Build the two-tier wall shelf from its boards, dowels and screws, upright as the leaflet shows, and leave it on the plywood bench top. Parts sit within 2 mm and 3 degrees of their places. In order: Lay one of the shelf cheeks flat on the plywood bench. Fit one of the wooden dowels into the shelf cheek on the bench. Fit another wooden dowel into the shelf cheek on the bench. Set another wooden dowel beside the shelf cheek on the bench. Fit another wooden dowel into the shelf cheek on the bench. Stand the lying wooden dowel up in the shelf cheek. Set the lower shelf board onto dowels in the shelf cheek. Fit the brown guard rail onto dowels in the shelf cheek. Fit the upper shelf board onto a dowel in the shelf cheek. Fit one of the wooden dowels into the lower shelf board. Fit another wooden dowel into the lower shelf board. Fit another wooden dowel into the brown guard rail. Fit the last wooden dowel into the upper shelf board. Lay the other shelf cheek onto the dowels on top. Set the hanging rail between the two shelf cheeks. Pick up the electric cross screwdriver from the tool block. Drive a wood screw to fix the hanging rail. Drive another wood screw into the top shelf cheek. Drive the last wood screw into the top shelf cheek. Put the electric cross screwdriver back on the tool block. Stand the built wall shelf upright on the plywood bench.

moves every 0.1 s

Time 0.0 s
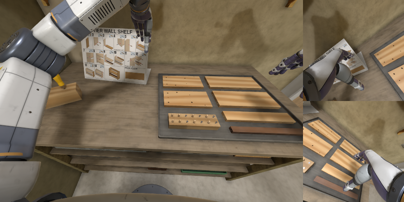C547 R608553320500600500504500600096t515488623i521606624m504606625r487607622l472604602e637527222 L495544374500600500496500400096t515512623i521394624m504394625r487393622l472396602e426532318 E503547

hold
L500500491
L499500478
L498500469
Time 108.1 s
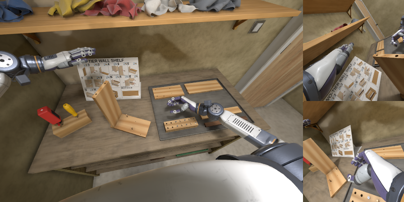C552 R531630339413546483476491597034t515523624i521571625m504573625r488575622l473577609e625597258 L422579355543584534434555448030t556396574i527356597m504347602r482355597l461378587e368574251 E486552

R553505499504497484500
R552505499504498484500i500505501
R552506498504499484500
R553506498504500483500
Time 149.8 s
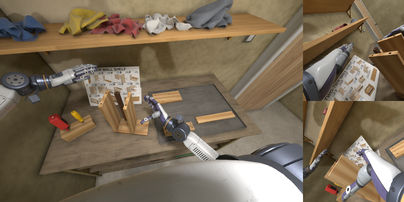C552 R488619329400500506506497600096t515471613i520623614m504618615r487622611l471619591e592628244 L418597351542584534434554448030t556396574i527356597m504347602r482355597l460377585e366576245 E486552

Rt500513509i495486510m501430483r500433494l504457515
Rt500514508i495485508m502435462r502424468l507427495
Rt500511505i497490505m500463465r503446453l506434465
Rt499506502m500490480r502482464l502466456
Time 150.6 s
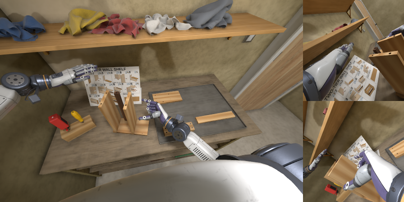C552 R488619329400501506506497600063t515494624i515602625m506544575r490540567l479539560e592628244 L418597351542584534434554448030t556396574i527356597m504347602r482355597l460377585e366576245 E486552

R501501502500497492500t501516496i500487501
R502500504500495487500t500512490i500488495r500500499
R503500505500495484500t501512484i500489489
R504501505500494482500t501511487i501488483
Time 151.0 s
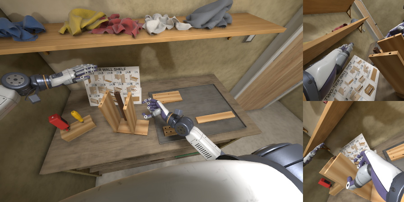C552 R489620331402520500499497600035t516514611i515583618m506544575r490540566l479539559e592628246 L418597351542584534434554448030t556396574i527356597m504347602r482355597l460377585e366576245 E486552

R504501506501494482500t501513492i501490487
R505503506501493482500t500510497i501490493
R507505507501493482500t501511499i501490498
R509508507501492482500t500502500i500499500
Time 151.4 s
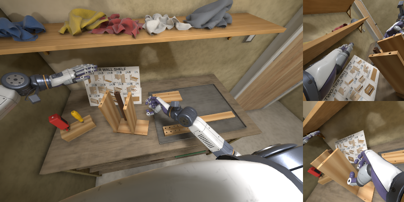C552 R492623333411544491489497599015t517527606i517570607m506544575r490540566l479539559e595626257 L418597351542584534434554448030t556396574i527356597m504347602r482355597l460377585e366576245 E486552

R511510508502491483500t500505498i501493497m500500498r500500498l500500499
R514513508502490484500t500497500i501495500m500500499r500501500l500500501
R516515508503490484500t500500501i500496501r500500501l500500501
R519518508503489485500t501500501i500498502m500500501r500500501
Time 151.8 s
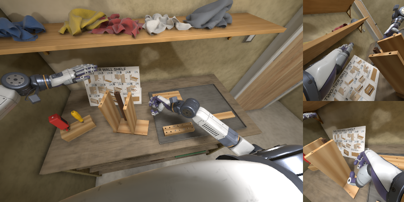C552 R498629336425564482474498597013t517526607i517566608m506543574r490540566l478539560e604618269 L418597351542584534434554448030t556396574i527356597m504347602r482355597l460377585e366576245 E486552

R521520508504488485500t501503500
R525523508505488486500t501508497i502491496m500500499r500500499l501500499
R527525506506488487500t502519491i504481489m500500497r500500497l501500497
R529527505507488488500t500504499i501496499m500500499r500500499l501500499
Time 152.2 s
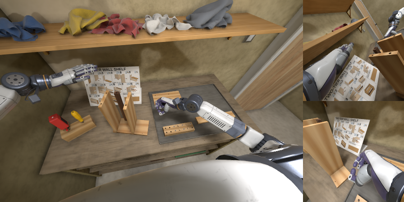C552 R510640339443579475457497590000t519539602i520553601m506543572r490540565l479539558e612608277 L418597351542584534434554448030t556396574i527356597m504347602r482355597l460377585e366576244 E486552

R530527503508487489500t499494503i498508504m500500502r500500501l500500501
R532528501509487489500t499490504
R532527498509487489500
R532526495510488489500t500498501
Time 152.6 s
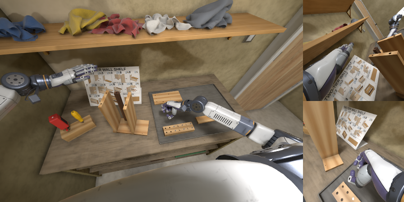C552 R523651339461589477441495580008t518530606i518564607m506543574r490540566l479539560e618600277 L418597351542584534434554448030t556396574i527356597m504347602r482355597l460377585e366576245 E486552

R532524492511488489500
R531522488511488489500
R529519485510489488500
R526515482510490487500
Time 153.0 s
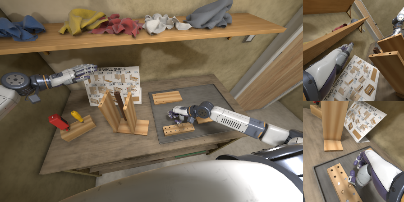C552 R537660334479597487427494569008t518530607i518564607m506543574r490540566l479539560e624593274 L418597351542584534434554448030t556396574i527356597m504347602r482355597l460377585e366576245 E486552

R523512481510491487500
R522512478510491487500
R519513479508492488500
R513518486505494492500
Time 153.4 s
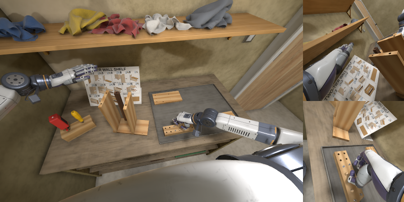C552 R546666326498600498419499559009t518530607i518564607m506543574r490540566l479539560e629586270 L418597351542584534434554448030t556396574i527356597m504347602r482355597l460377585e366576245 E486552

R507521493503497496500
R502514498501499498500 L500500501
R500505499
hold
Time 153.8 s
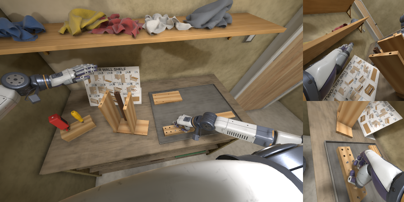C552 R547671325500600500418500557009t518530607i518564607m506543574r490540566l479539560e628588269 L418597351542584534434554448030t556396574i527356597m504347602r482355597l460377585e366576245 E486552

hold
R500504500
R500508500
R500510500
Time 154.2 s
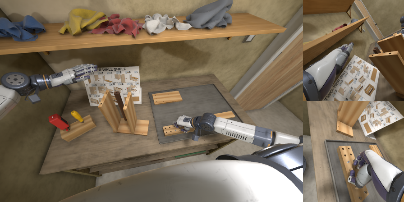C552 R547673325500600500418500557009t518530607i518564607m506543574r490540566l479539560e628589269 L418597351542584534434554448030t556396574i527356597m504347602r482355597l460377585e366576245 E486552

R501509500
R501509499
R500508499
R500505499
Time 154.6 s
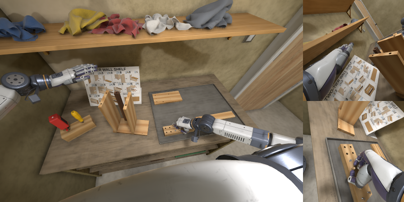C552 R547676325500600500418500557008t518530607i518563607m506543574r490540566l479539560e627591268 L418597351542584534434554448030t556396574i527356597m504347602r482355597l460377585e366576245 E486552

hold
Ri500501501
hold
hold
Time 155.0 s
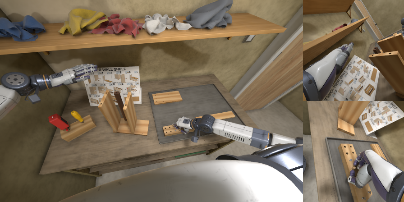C552 R548676325500600500418500557008t518530607i518564608m506543574r490540566l479539560e627592268 L418597351542584534434554448030t556396574i527356597m504347602r482355597l460377585e366576245 E486552

hold
hold
hold
hold
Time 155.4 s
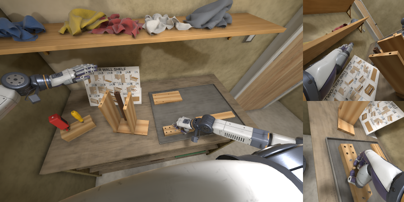C552 R548676325500600500418500557008t518530607i518564608m506543574r490540566l479539560e627592268 L418597351542584534434554448030t556396574i527356597m504347602r482355597l460377585e366576245 E486552

hold
Ri499501500
hold
hold
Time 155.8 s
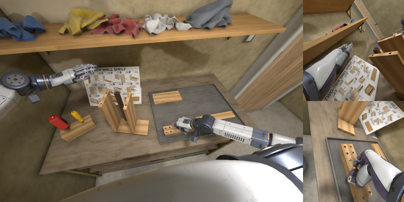C552 R548676325500600500418500557009t518530607i518564608m506543574r490540566l479539560e627592268 L418597351542584534434554448030t556396574i527356597m504347602r482355597l460377585e366576245 E486552

hold
Ri500502501
hold
hold
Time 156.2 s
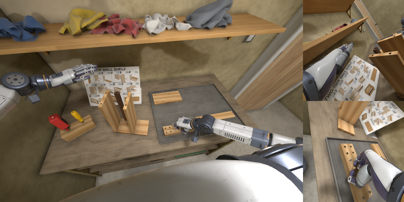C552 R548676325500600500418500557009t518530607i518564608m506543574r490540566l479539560e627592268 L418597351542584534434554448030t556396574i527356597m504347602r482355597l460377585e366576245 E486552

Ri499501500
hold
Rt500501500i500499500
Rt500505500i501495500
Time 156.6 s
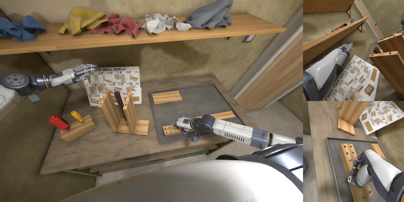C552 R548676325500600500418500557008t518530607i518564608m506543574r490540566l479539560e627592268 L418597351542584534434554448030t556396574i527356597m504347602r482355597l460377585e366576245 E486552

hold
Ri501495500
Ri500495500
Rt500501500i500495500
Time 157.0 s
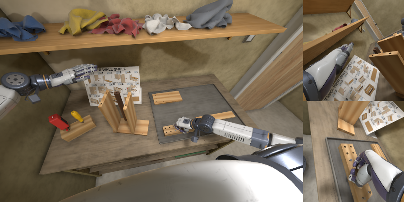C552 R548676325500600500418500557000t518535607i518557608m506543574r490540566l479539560e627592268 L418597351542584534434554448030t556396574i527356597m504347602r482355597l460377585e366576245 E486552

Rt500497500i501495500
hold
Rt500501499i500498499m500500499r500500499l500500499
Rm500500497r500500497l500500498
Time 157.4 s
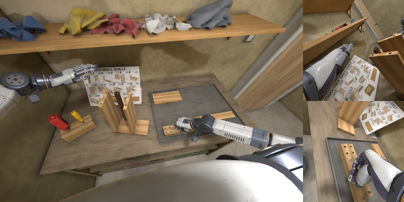C552 R548676325500600500418500557000t518533606i519554608m507543574r490540566l478539559e627592268 L418597351542584534434554448030t556396574i527356597m504347602r482355597l460377585e366576245 E486552

Rt500504499i500498499l501500497
R500498500m500500497r500500497
R500495500m500500497l500501498
R500491500i500497498m500500497r500501498
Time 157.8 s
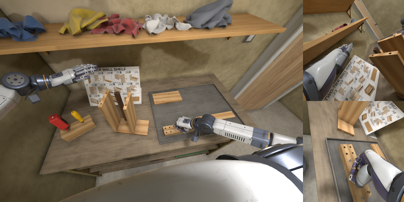C552 R548675325500600500418500557000t518535606i519554608m507544570r490540562l479540556e627591268 L418597351542584534434554448030t556396574i527356597m504347602r482355597l460377585e366576245 E486552

R500488500l500500499
R500485500
R500483500
R499480500500500501500
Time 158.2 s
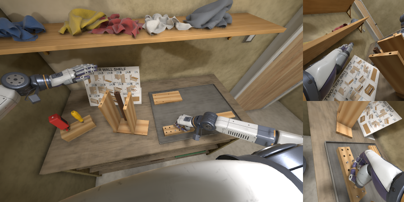C552 R547669325500600500418500557000t517535606i519554608m507544569r490541561l478540555e629587269 L418597351542584534434554448030t556396574i527356597m504347602r482355597l460377585e366576245 E486552

R498477501
R489472506500498501500
R475469513499495501500
R464468517498494502500
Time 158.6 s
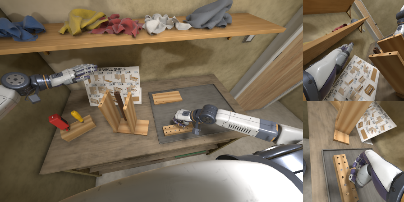C552 R540657328498600499416499554000t517535606i519554608m507544569r490541561l478540555e629585272 L418597351542584534434554448030t556396574i527356597m504347602r482355597l460377585e366576245 E486552

R461469520498493503500m500500499r500501499l500500499
R461469520498493503500i501497498
R462468519498494502500t500503499
R463466518499495502500r500500499
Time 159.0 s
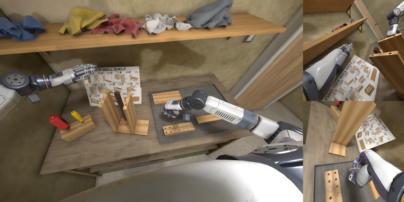C552 R525644336495600496411498546000t517535606i519554608m507544568r490542560l478540554e620595283 L418597351542584534434554448030t556396574i527356597m504347602r482355597l460377585e366576245 E486552

R464465518499495502500
R465464518500495501500m500500499l501501499
R465463517500495501500
R466463515501496501500r500500499
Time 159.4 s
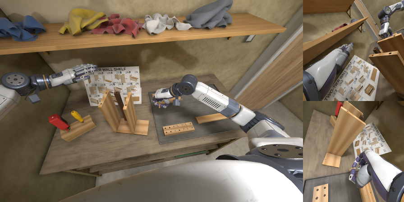C552 R510628343494600495408496539000t517535606i519554608m507544567r490542560l479541554e607600296 L418597351542584534434554448030t556396574i527356597m504347602r482355597l460377585e366576245 E486552

R466462514501496501500
R465462513501497501500m500501499
R463463512501497500500
R461465510502497500500
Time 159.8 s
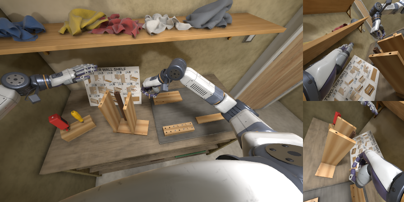C552 R495613348494600497406495535000t517535606i519554608m507545566r490542559l479541553e591599310 L418597351542584534434554448030t556396574i527356597m504347602r482355597l460377585e366576245 E486552

R459466508502498500500i500496498
R458470505502499500500r500501499l500500499
R454472503503499500500t501504498m500500499
R452477500503499500500
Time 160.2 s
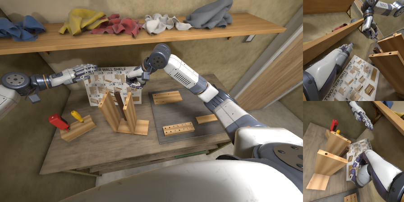C552 R477601350494600500406494533000t517535606i519554608m507545565r490542558l479541553e574594321 L418597351542584534434554448030t556396574i527356597m504347602r482355597l460377585e366576245 E486552

R450481498502499500500
R449487496502499500500r499500499
R448492494502499500500
R451497493502500500500
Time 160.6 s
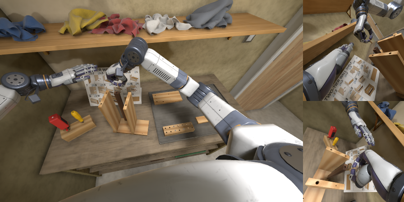C552 R456596348494600502405494531000t518535606i519554608m507545565r490542558l478541552e554589327 L418597351542584534434554448030t556396574i527356597m504347602r482355597l460377585e366576245 E486552

R456500492502500500500
R465503493
R473504495
R484509498501500501500
